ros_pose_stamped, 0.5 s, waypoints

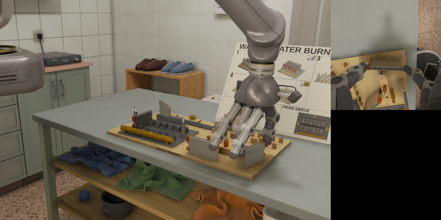R 598 -327 71, -1 0 -100, -100 -9 1, 91, tips 0 -59 176, 30 125 157, 0 55 178, -30 125 157. Base. Camera -45 -833 389, 56 78 -28, 81 -58 1
pose: {position: {x: 0.5975, y: -0.3268, z: 0.0710}, orientation: {x: 0.738, y: -0.675, z: -0.004, w: 0.006}}
gripper: {position: 0.0905}
thumb: {thumb_x: 0.0000, thumb_y: -0.0591, thumb_z: 0.1761}
index: {index_x: 0.0303, index_y: 0.1250, index_z: 0.1566}
middle: {middle_x: 0.0000, middle_y: 0.0547, middle_z: 0.1780}
ring: {ring_x: -0.0303, ring_y: 0.1247, ring_z: 0.1567}
base: {forward: 0.0000, left: 0.0000, turn_left: 0.000}

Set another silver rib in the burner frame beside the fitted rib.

pose: {position: {x: 0.5976, y: -0.3269, z: 0.0835}, orientation: {x: 0.738, y: -0.675, z: -0.004, w: 0.006}}
gripper: {position: 0.0728}
thumb: {thumb_x: 0.0000, thumb_y: -0.0449, thumb_z: 0.1755}
index: {index_x: 0.0303, index_y: 0.1121, index_z: 0.1670}
middle: {middle_x: 0.0000, middle_y: 0.0340, middle_z: 0.1762}
ring: {ring_x: -0.0303, ring_y: 0.1117, ring_z: 0.1669}
